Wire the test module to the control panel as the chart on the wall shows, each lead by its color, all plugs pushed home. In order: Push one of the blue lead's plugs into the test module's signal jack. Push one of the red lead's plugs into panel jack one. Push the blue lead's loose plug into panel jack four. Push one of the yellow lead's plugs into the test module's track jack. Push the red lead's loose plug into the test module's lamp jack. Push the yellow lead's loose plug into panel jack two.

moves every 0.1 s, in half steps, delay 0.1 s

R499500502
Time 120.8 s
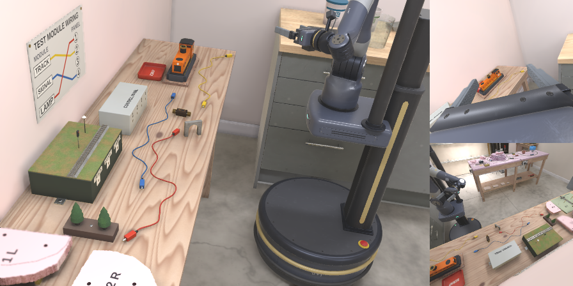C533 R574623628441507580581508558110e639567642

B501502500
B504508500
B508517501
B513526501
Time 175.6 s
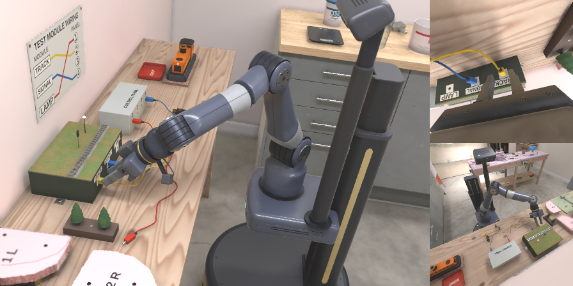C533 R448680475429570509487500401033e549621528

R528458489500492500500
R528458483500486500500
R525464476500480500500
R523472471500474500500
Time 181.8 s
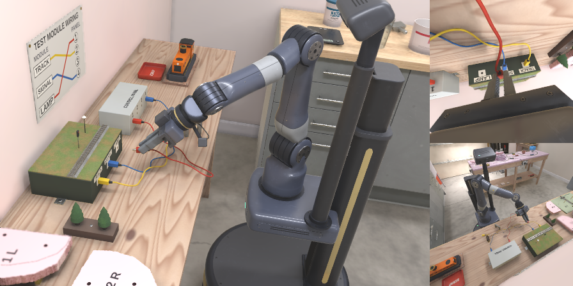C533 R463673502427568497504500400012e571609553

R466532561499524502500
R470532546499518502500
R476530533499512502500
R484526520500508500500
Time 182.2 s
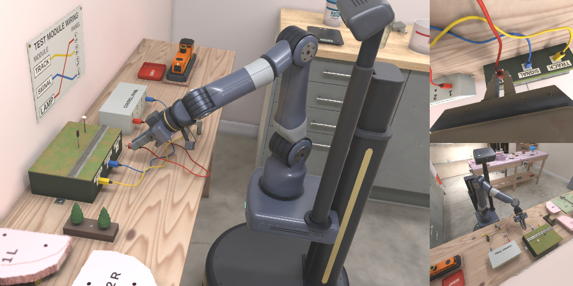C533 R456681512426567507490500401012e566610551

R490518514500506500500
R495510509
hold
hold
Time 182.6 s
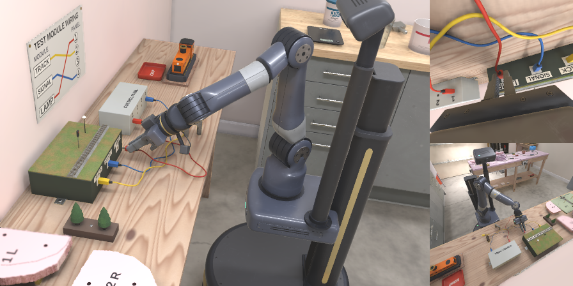C533 R455683514426567509487500401012e565611550

hold
R501496496
R500496492
R495498495
R492498500
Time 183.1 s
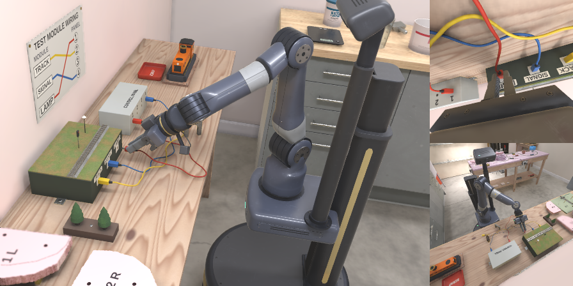C533 R454683512427567509487500401012e564611549

R489498503
R487498503
R484500504
R484500504
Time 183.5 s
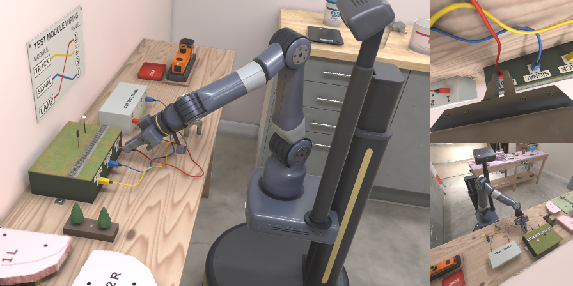C533 R451683513426567509487500401012e562611549

R484498504
R481496503
R479496502
R481496503
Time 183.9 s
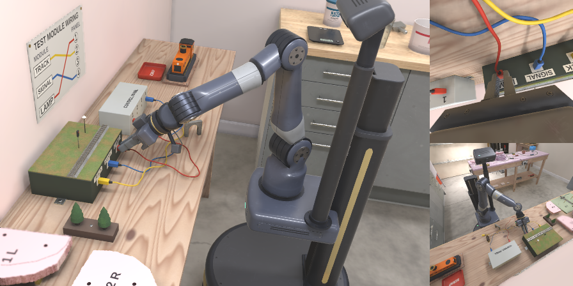C533 R449683513427568510487500401012e560612548

R479496502
hold
hold
R494496498
R507496498
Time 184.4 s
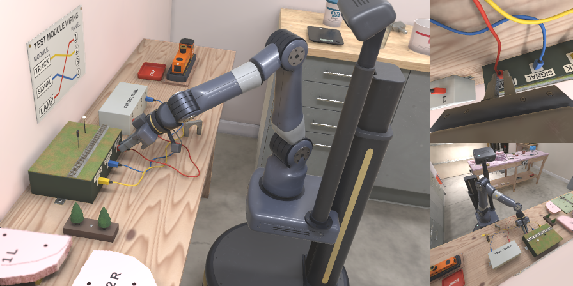C533 R449683513428569510487500401012e560612548

R509496498
hold
hold
R502496501500500500512
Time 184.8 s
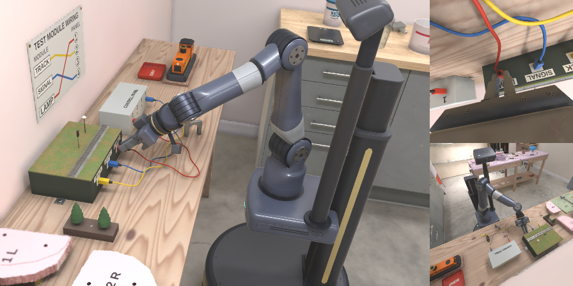C533 R449683513427567510487500401012e560612548

R502496501500500500521
R502496501
R504494501
R508490500
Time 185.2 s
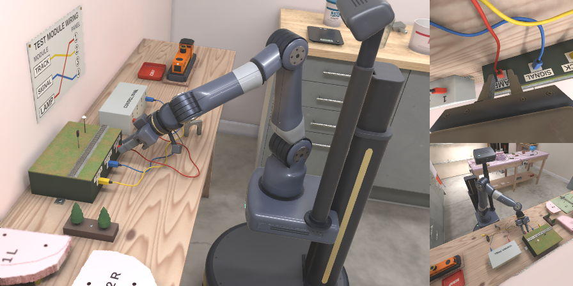C533 R450683513427567510487500401033e561612548

R512484501
R520474504500502500500
R527466506500504500489
R532466513498510499500
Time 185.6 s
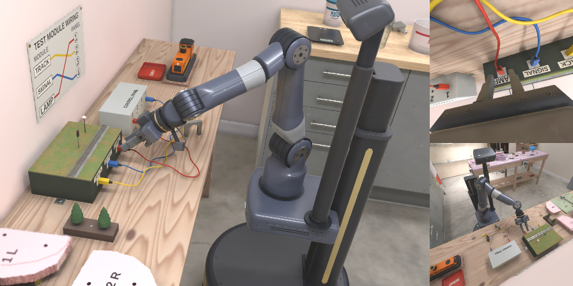C533 R453679513427567511486500401033e565610550

R535468524498518499500
R536474535498524499500
R533482545496530499500
R529490552497534497500
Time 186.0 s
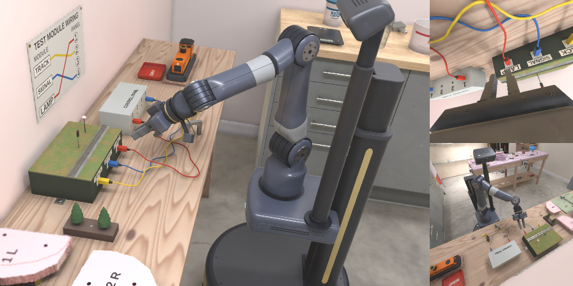C533 R460672519429568520472498404022e571609553

R527496553497536497500
R527496558497538497500
R529496558497538497500
R530498556497538497500
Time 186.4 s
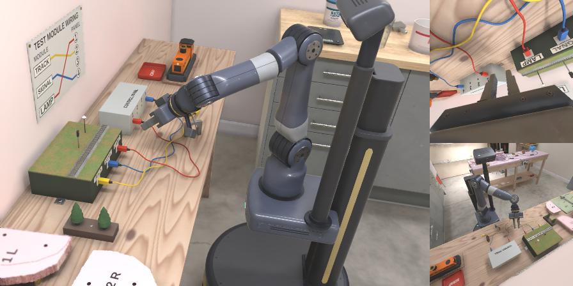C533 R466671531438570536447497415022e572609555

R530498556497538497500
R528498554497538497500
R528498554497540497500
R530498554499538498500
